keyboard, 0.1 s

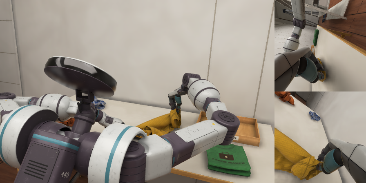R 264 577 1488, 13 99 10, -60 0 80, 0, tips 21 46 154, 30 66 155, 6 63 156. L -74 631 1258, 33 69 64, -92 10 37, 0, tips 21 -44 154, 29 -64 155, 5 -63 154. Base. Camera 1487, 1 30 96, 100 -3 0

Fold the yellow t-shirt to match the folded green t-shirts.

R> d1 f2 w1
